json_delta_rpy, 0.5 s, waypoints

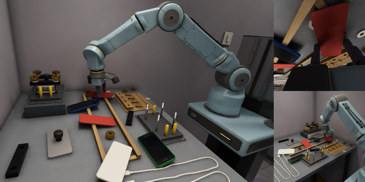R 620 -225 27, -11 1 -99, -56 -83 6, 57. Camera 769 461 318, -42 -84 -34, -91 41 11

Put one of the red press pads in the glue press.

{"arm": {"position": {"x": -10.3, "y": 21.6, "z": 26.3}, "rotation": {"roll": -0.2, "pitch": -0.5, "yaw": -4.2}, "grip": 0.66}}
